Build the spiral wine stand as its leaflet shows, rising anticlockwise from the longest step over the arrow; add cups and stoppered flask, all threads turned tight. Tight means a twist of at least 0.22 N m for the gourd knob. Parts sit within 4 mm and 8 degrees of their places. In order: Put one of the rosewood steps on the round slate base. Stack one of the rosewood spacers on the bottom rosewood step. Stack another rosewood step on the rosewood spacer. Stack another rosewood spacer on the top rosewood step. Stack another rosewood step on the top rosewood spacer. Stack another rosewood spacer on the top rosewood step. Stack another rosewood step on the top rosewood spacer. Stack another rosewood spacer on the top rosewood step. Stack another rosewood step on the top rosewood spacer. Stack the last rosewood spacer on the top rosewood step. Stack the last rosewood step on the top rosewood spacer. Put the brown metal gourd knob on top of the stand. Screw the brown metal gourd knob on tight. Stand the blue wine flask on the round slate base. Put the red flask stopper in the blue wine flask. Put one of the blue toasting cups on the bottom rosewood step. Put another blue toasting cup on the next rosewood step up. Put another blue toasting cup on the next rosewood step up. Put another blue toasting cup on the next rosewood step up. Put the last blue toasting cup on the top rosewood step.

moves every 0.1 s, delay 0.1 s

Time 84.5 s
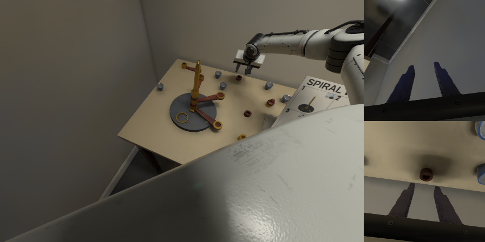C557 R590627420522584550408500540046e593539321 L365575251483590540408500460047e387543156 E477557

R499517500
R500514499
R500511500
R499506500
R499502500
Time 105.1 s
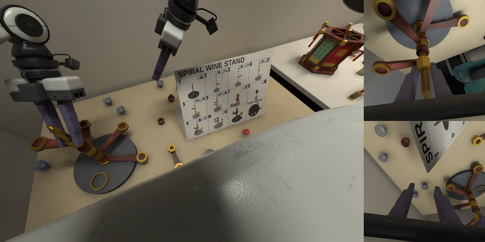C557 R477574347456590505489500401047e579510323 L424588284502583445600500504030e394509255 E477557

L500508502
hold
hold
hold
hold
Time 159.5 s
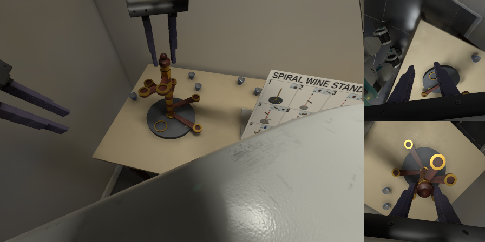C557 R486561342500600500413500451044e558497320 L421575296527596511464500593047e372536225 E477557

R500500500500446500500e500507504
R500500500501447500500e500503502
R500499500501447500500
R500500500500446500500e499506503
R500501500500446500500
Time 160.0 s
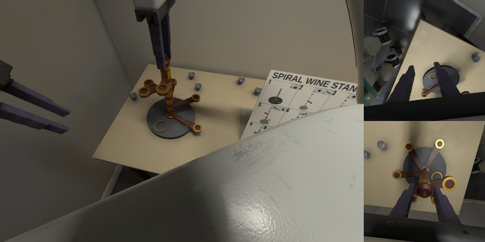C557 R486561342500600500498500400044e558500322 L421575296527596511464500593047e372536225 E477557

R500500500500446500500
R500500500500446500500e499507503
R500500500501446500500
R500500500501446500500
R500500500500446500500e500505502
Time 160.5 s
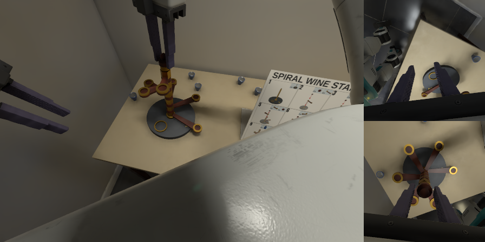C557 R486561342500600500585500447044e558505324 L421575296527596511464500593047e372536225 E477557

R500500500500447500500
R500500500500447500500
R500500500500446500500e500506502
R500500500500446500500
R500500500500449500500
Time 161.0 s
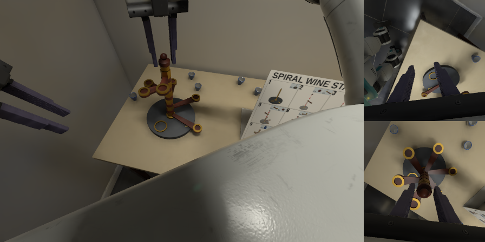C557 R486561342500600500589500546044e558508325 L421575296527596511464500593047e372536225 E477557

R500500500500466500500
R500500500500484500460
R500501500500494500460
R500502500500499500460
R500501500
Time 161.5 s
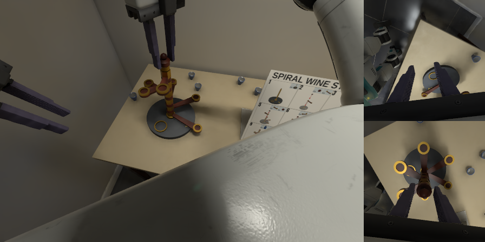C557 R486561342500600500569500573036e558510326 L421575296527596511464500593047e372536225 E477557

R500500500500500500463
hold
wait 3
R500500500500523500500e501494498
R500500500500546500500
R500500500500554500500
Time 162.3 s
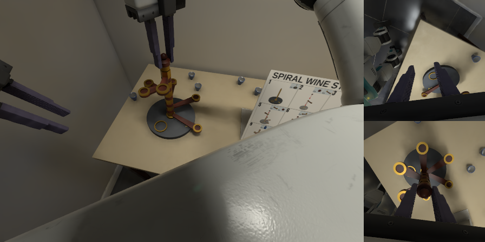C557 R486561342500600500584500554035e558509325 L421575296527596511464500593047e372536225 E477557

R500500500500554500500e501492497
R500500500500554500500
R500500500500554500500
R500500500500554500500e500492497
R500500500500554500500
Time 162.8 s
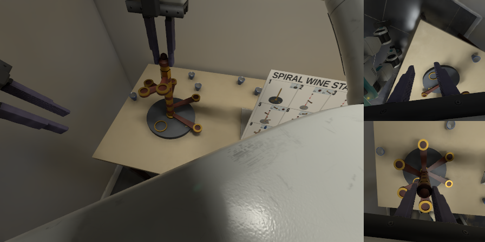C557 R486561342500600500589500455035e558505324 L421574296527596511464500593047e372536225 E477557

R500500500500554500500
R500500500500554500500e498491497
R500500500500554500500
R500500500500554500500e499490496
R500500501500554500500
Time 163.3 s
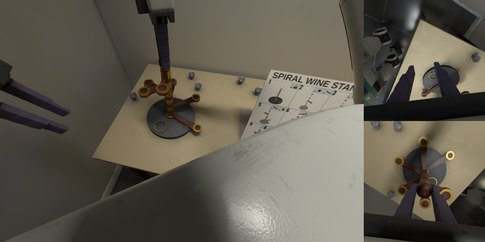C557 R486561342500600500507500400035e558500322 L421575296527596511464500593047e372536225 E477557

R500500501500554500500
R500500501500554500500e499490495
R500499501500554500500
R500499501500554500500e498490494
R500499501500554500500
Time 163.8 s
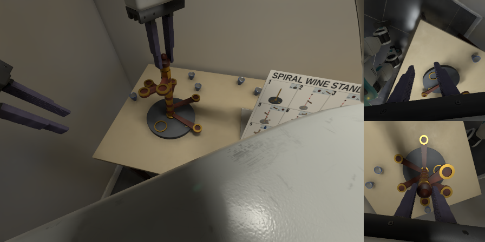C557 R486561342500600500413500452035e558495319 L421575296527596511464500593047e372536225 E477557

R500499501500554500500e498489494
R500499501500554500500
R500499501500554500500e498489493
R500499501500555500500
R500499501500555500500e497488492
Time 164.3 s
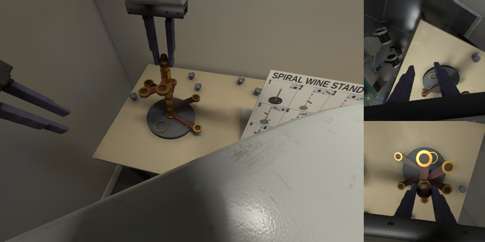C557 R486561342500600500414500551035e556490316 L421575296527596511464500593047e372536225 E477557

R500499501500554500500
R500499501500554500500e496488491
R500499501500554500500
R500499501500554500500e494488489
R500499500500551500510
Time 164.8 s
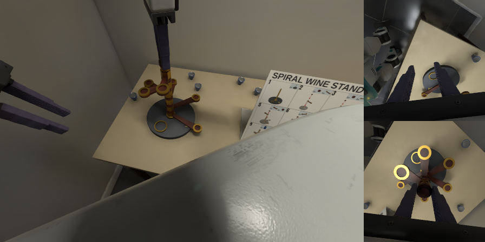C557 R486562342500600500490500599035e554484311 L421575296527596511464500593047e372536225 E477557

R500499500500534500500e490485486
Re491486487
R500499500500483500500e503506506
R500500500500458500500
R502501502500448500500
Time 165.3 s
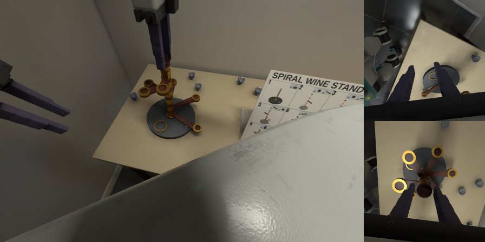C557 R486561342500600500510500600045e554483311 L421575296528596511464500593047e373536225 E477557

R501500500500446499500
R500500499500446500500
R499501500500446500500
R500501500500446500500e503510507
R500500500500446500500
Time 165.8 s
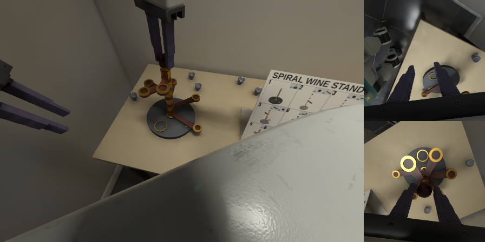C557 R486561342500600500419500559045e557490316 L421575296527596511464500593047e372536225 E477557

R500500499500446500500
R500500500500446500500e502509506
R500500500500446500500
R500500500500447500500
R500500500500447500500e500509504
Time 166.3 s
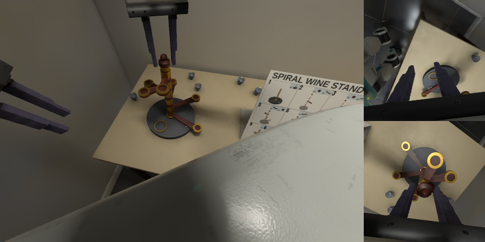C557 R486561342500600500412500452045e558497320 L421575296527596511464500593047e372536225 E477557

R500500501500446500500
R500500500501446500500e500507504
R500500500501446500500e500502502
R500500500500446499500
R500500500500446499500e499507503
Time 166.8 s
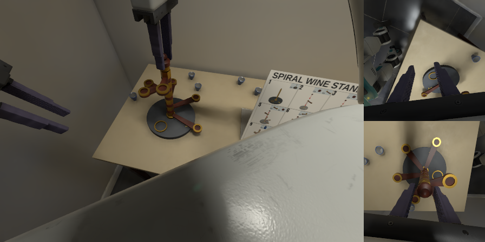C557 R486561342500600500487500401045e558500322 L421575296527596511464500593047e372536225 E477557

R500501500500446500500
R500500500500446500500e501507503
R500500499500447500500
R500500500500447500500e500507503
R500501500500446500500
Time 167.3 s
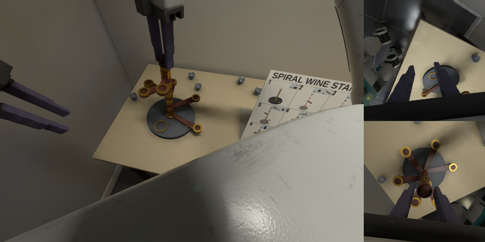C557 R486561342500600500578500437045e558504324 L421575296527596511464500593047e372536225 E477557

R500500500500446500500e500506502
R500500500500446500500
R500499500500446500500
R500500500500446500500e500506502
R500500500500450500500
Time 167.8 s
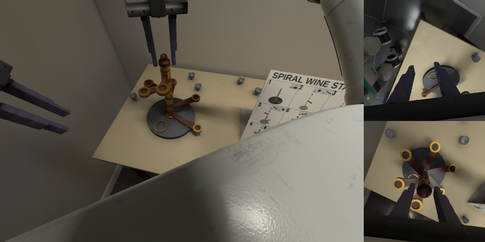C557 R486561342500600500589500545045e558508325 L421575296527596511464500593047e372536225 E477557

R500500500500466500500
R500501500500484500460
R500501500500494500460
R500501500500498500460
hold
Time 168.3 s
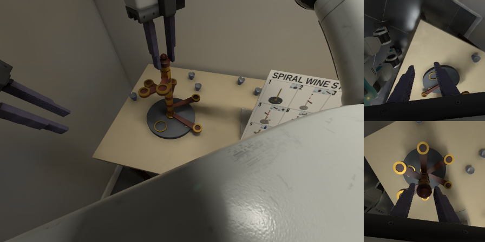C557 R486561342500600500569500572036e557510326 L421575296527596511464500593047e372536225 E477557

R500500501500501500490
R500500501500501500490
R500500501500500500490
hold
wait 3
R500500501500523500500e502495498
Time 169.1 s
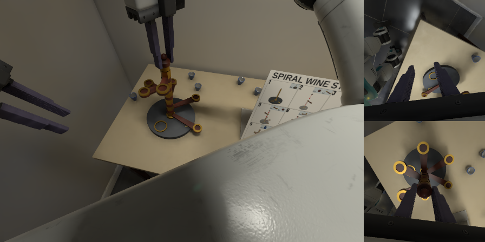C557 R486561342500600500569500572034e557510326 L421575296527596511464500593047e372536225 E477557

R500500501500546500500
R500500501500554500500e502492497
R500500501500555500500
R500500501500555500500
R500500501500555500500e501492497
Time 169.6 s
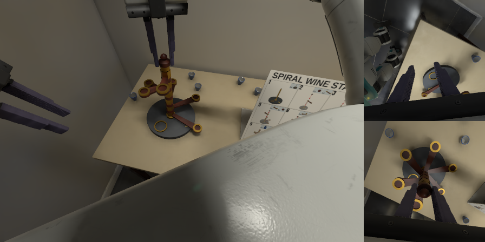C557 R486561342500600500600500494034e558507325 L421575296527596511464500593047e372536225 E477557

R500500501500555500500
R500500501501555500500
R500500501501554500500e501491496
R500500501500554500500
R500500501500554500500e500491496
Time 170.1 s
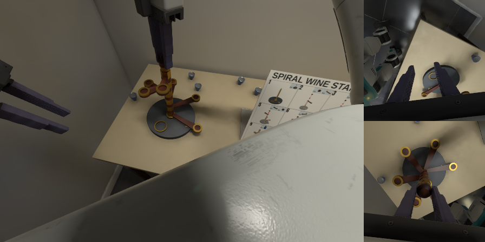C557 R486562342500600500536500407034e558502323 L421575296527596511464500593047e372536225 E477557

R500500501500554500500
R500500501500554500500e499490495
R500500501500554500500
R500500500500554500500
R500500500500554500500e498489495
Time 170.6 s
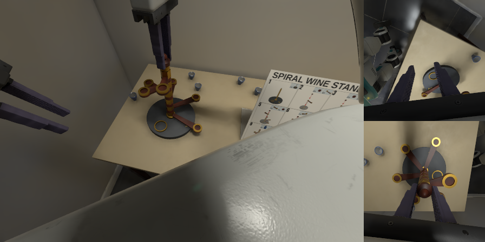C557 R486561342500600500447500415034e558497321 L421575296527596511464500593047e372536225 E477557

R500500500500554500500
R500500501500554500500e497489494
R500499501500554500500
R500499500500554500500
R500499500500554500500e496488493
